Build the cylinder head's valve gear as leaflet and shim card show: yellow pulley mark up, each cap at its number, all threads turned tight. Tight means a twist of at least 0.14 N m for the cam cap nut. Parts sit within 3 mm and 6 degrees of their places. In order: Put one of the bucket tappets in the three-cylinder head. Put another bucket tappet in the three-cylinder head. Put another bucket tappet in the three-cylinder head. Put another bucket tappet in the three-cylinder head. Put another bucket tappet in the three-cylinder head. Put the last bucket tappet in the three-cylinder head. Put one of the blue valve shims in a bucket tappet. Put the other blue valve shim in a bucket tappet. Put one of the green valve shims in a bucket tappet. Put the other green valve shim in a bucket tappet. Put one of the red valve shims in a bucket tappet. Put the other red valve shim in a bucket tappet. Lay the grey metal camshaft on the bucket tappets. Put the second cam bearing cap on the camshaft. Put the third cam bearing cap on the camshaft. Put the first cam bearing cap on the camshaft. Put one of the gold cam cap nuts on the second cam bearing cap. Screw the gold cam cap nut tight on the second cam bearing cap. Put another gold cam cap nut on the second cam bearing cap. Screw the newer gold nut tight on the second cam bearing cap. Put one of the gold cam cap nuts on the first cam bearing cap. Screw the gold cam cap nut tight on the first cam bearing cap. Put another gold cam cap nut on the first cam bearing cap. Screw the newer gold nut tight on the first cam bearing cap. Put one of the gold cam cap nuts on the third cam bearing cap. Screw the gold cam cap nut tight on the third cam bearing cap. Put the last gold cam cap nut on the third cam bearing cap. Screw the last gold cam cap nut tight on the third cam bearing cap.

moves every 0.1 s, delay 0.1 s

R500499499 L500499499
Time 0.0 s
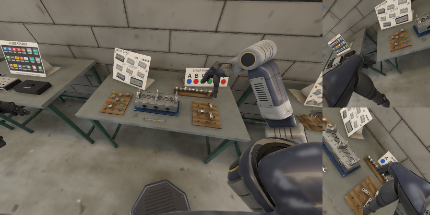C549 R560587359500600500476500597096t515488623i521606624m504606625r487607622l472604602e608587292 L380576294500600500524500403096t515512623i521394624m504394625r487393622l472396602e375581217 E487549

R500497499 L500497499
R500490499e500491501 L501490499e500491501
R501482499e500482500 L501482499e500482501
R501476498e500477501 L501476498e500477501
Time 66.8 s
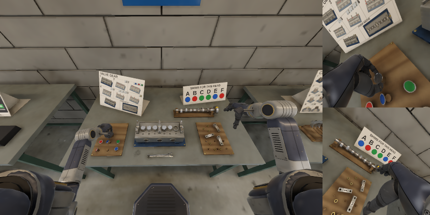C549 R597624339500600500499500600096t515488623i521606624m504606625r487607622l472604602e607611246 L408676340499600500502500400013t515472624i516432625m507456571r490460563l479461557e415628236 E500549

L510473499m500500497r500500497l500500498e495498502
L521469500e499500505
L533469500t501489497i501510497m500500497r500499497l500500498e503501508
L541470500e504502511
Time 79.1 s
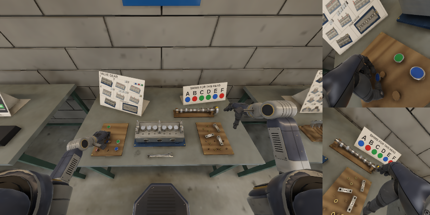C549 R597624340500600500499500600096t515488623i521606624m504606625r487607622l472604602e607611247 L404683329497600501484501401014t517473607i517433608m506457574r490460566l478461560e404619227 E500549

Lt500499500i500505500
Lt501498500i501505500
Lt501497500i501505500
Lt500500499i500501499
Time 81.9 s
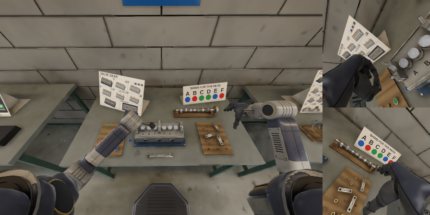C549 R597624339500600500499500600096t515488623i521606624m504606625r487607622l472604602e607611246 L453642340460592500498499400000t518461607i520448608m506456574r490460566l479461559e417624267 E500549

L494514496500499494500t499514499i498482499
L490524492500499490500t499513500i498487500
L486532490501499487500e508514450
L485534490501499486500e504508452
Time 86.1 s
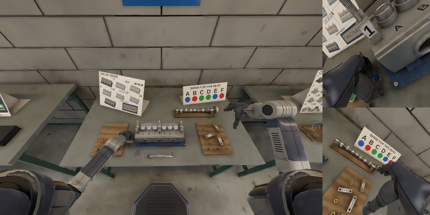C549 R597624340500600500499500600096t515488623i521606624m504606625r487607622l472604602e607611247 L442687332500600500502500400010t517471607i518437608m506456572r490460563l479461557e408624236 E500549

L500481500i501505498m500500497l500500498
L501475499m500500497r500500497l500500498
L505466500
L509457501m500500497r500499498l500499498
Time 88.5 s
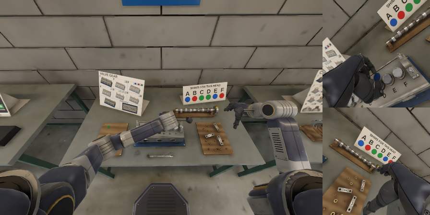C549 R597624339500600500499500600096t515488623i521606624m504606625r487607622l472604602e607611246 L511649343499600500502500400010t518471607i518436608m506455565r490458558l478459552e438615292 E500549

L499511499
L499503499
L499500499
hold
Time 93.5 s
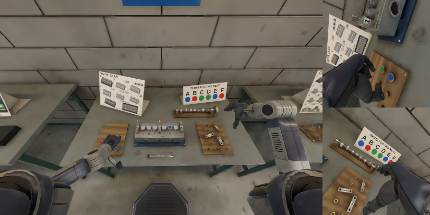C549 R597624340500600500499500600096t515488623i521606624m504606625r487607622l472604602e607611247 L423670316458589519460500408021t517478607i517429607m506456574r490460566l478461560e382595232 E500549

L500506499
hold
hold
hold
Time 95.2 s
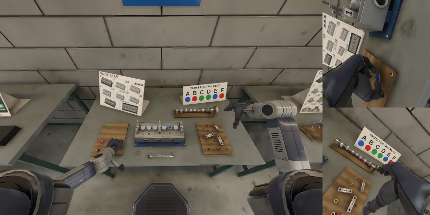C549 R597624340500600500499500600096t515488623i521606624m504606625r487607622l472604602e607611247 L423681316458589519459500409013t517473606i518434608m506456574r490460566l478461560e385601231 E500549

Lt500498500i500505500
Lt500497500i500505500
Lt499500500i500501500
Lt500498499i500503498m500500499r500500499l501499499
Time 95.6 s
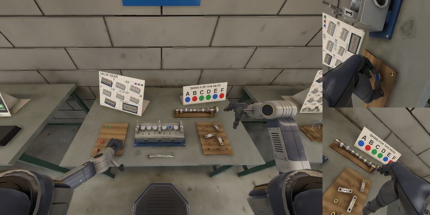C549 R597624340500600500499500600096t515488623i521606624m504606625r487607622l472604602e607611247 L423681316458589519459500409010t517472607i518438608m506456574r490460566l478461560e385601231 E500549

Lt501497498i501504497m500500497r500500497l501499497
L500497499t501495498i501505498
L500492499t500496498m500500497r500500497l501500497
L500486500m500500497r500500497
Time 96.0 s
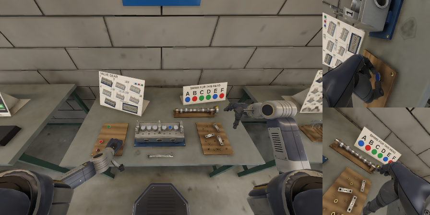C549 R597624340500600500499500600096t515488623i521606624m504606625r487607622l472604602e607611247 L423680316458589519459500409010t518471607i518437608m506456571r490460563l479460557e385601231 E500549

L501481500m500500497l500500498
L508475504500498500500m500500497r500500497l500500498
L516470509500495500500
L524467514500493500500i501506497m500500497r500499498l500499498
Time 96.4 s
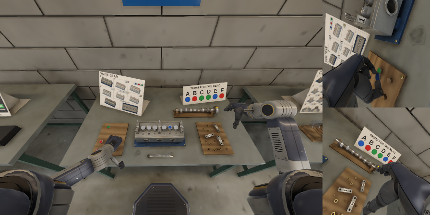C549 R597624340500600500499500600096t515488623i521606624m504606625r487607622l472604602e607611247 L426671318457589518462500408009t518471607i518437609m506456568r490460559l479460554e383598233 E500549

L529466517500491500500
L532465518500491500500
L532465518500491501500m500499499r500499499l500499499
L532465519500490501500
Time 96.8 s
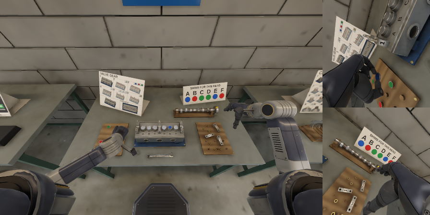C549 R597624340500600500499500600096t515488623i521606624m504606625r487607622l472604602e607611247 L438656326456589512474500404009t518471607i518437609m506456565r490459558l478459553e389607245 E500549

L532465519500488500500e541525549
L530469516500489500500e538515549
L527474514501493501500e531505544
L523482513501495501500e524499536
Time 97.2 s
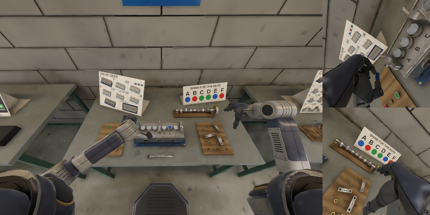C549 R597624339500600500499500600096t515488623i521606624m504606625r487607622l472604602e607611246 L452642333454589505489500401010t518471607i518437609m506455564r490458557l478459552e405617265 E500549

L520491512501496500500e521497529
L519502511500495500500
L520513511500494500500
L518522510501495500500
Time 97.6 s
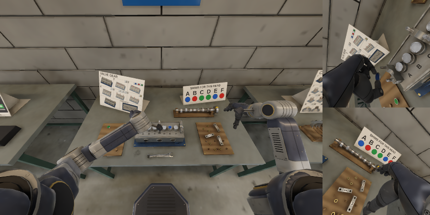C549 R597624339500600500499500600096t515488623i521606624m504606625r487607622l472604602e607611246 L461640339454589501497499400010t518471607i518437609m506455564r490458557l478459552e415617279 E500549

L514529508501496500500
L508528505
L503523501
L499514499e499502497
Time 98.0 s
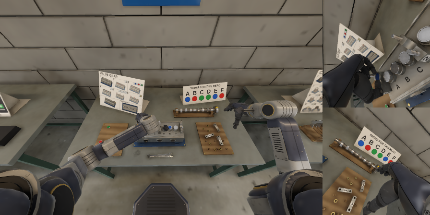C549 R597624339500600500499500600096t515488623i521606624m504606625r487607622l472604602e607611246 L466652342453588499502500400010t518471607i518437609m506455564r490458557l478459552e421619281 E500549

L499506499
Lt499498499i501507496
hold
hold
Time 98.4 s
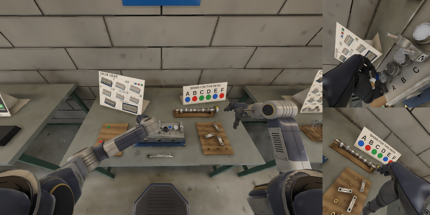C549 R597624339500600500499500600096t515488623i521606624m504606625r487607622l472604602e607611246 L467654342454589499502500400010t518471607i518437609m506455564r490458557l478459552e422619280 E500549

L499502498502501499500
L500505498504502499500
L500507498504501500500
L500506498
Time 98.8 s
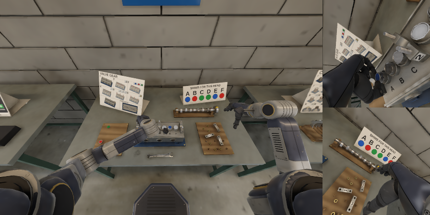C549 R597624339500600500499500600096t515488623i521606624m504606625r487607622l472604602e607611246 L467656342454589503500504400010t517471607i518437608m506455564r490458557l478459552e421620278 E500549

L499504499
hold
L499500499
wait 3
L499500500
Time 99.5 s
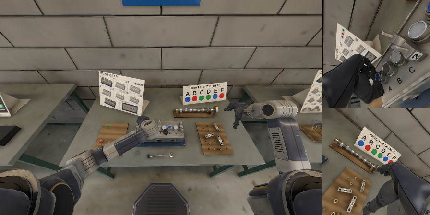C549 R597624339500600500499500600096t515488623i521606624m504606625r487607622l472604602e607611246 L467657342454589504500505400010t517471607i518437608m506455564r490458557l478459552e421621277 E500549

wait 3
Lt500498499i501503499
Lt499500500i500501500
Lt500502500i500498500
Lt500504501i500497500
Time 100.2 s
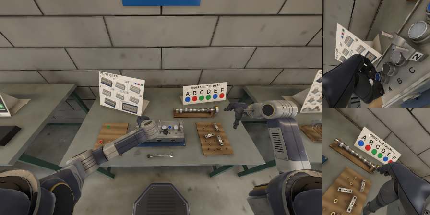C549 R597624339500600500499500600096t515488623i521606624m504606625r487607622l472604602e607611246 L467657342454589504500505400010t517471607i518437608m506455564r490458557l478459552e421621277 E500549

Lt500505501i499495500
Lt500508501i499492500m500501502r500500502l500500502
Lt500506499i499494499m500501505r500502503l501502503
Lt500501498m500501507r500501506l500501503
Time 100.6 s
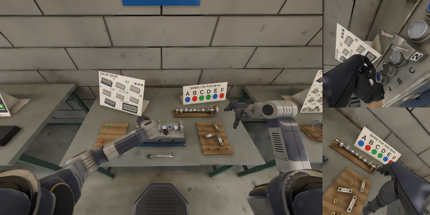C549 R597624339500600500499500600096t515488623i521606624m504606625r487607622l472604602e607611246 L467657342454589504500505400021t517478608i517430608m506456566r490458558l478459553e421621277 E500549

Lm500500506l501502503
Lm500500504r500500504l501502503
L499495499l501501503
L499487499m500500502r500500502
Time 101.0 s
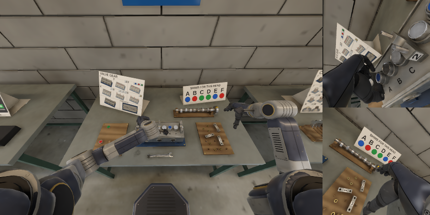C549 R597624339500600500499500600096t515488623i521606624m504606625r487607622l472604602e607611246 L467657342454589504500505400021t517478606i517428607m506456573r490460564l479462557e421621277 E500549

L497478500500500499500
L494471500l500500501
L489469501500500498500e491491507
L486473502500500497500
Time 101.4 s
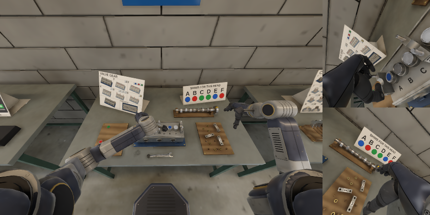C549 R597624339500600500499500600096t515488623i521606624m504606625r487607622l472604602e607611246 L465647343455589504500505400021t517478606i517428607m506456574r490460566l479461559e420619279 E500549

L481481503500500497500
L478491504500500496500
L472501505500500496500
L465510506499500495500
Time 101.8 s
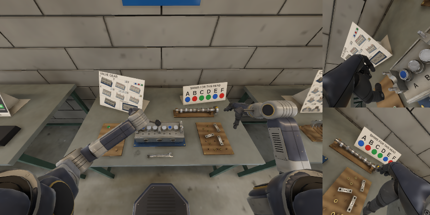C549 R597624339500600500499500600096t515488623i521606624m504606625r487607622l472604602e607611246 L457640345460592504500505400021t517478606i517428607m506456574r490460566l479461559e414617277 E500549

L460515508499500493500e480503469
L456518509499500491500e481502466
L454520509500500490500e484502467
L454521509500500491500e487501471
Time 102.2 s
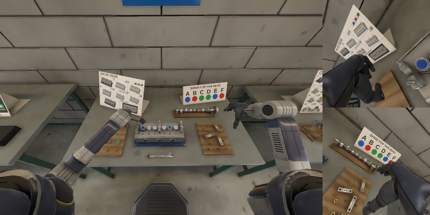C549 R597624339500600500499500600096t515488623i521606624m504606625r487607622l472604602e607611246 L440648349471596502501503400021t517478606i517428607m506456574r490460566l479461559e407619264 E500549

L454520509499500491500e489498477
L454520510499499491500e490496483
L454521509500499491500e490494488
L454521509500500492500
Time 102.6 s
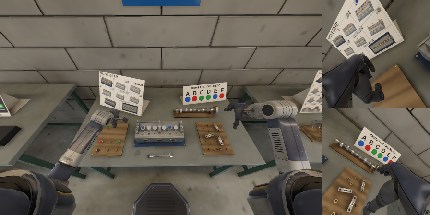C549 R597624339500600500499500600096t515488623i521606624m504606625r487607622l472604602e607611246 L420658353484599501502501400021t517478606i517428607m506456574r490460566l479461559e401618254 E500549

L455520509500500492500
L456519509500500492500
L463520507500500493500
L474523505500499495500
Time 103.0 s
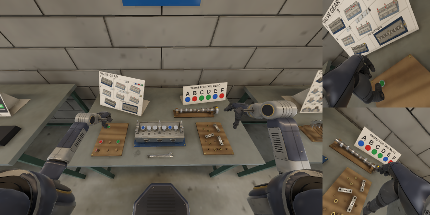C549 R597624339500600500499500600096t515488623i521606624m504606625r487607622l472604602e607611246 L401667357496600500502500400021t517478606i517428607m506456574r490460566l479461559e397615253 E500549

L485523502500499497500
L495520500
L500514499e501501503
hold
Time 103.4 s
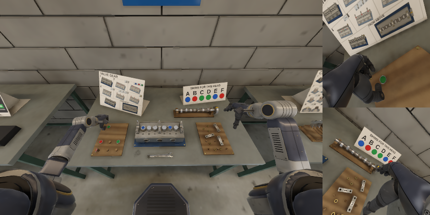C549 R597624339500600500499500600096t515488623i521606624m504606625r487607622l472604602e607611246 L396676358500600500502500400021t517478606i517428607m506456574r490460566l479461559e397614255 E500549

L500500499
hold
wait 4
L501499499
hold
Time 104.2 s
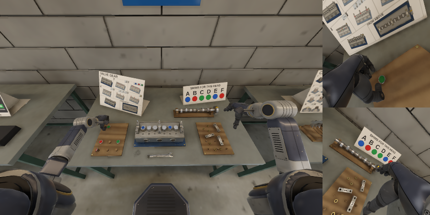C549 R597624339500600500499500600096t515488623i521606624m504606625r487607622l472604602e607611246 L396677358500600500502500400021t517478606i517428607m506456574r490460566l479461559e397614255 E500549

hold
hold
L499507500
L499515500500501500500
